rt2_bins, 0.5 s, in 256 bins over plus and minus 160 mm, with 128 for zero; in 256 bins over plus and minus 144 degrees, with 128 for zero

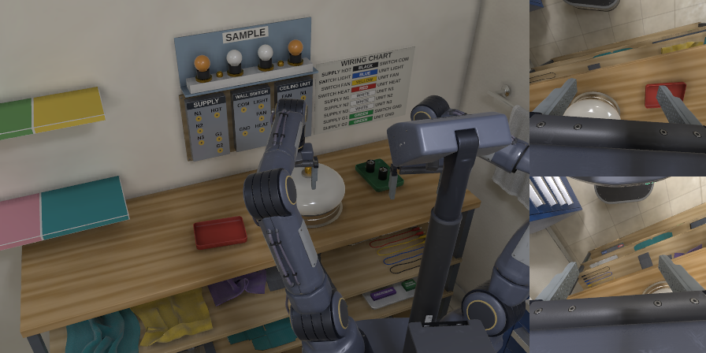R 302 -66 1239, 0 0 -100, 0 100 0, 110. L 415 238 1195, 0 0 -100, 0 100 0, 110. Base. Camera -719 328 2042, 81 -1 -58, -4 -100 -3

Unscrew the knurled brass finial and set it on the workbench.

0 125 126 129 128 128 128 0 125 126 129 128 128 128 0 145 136 130
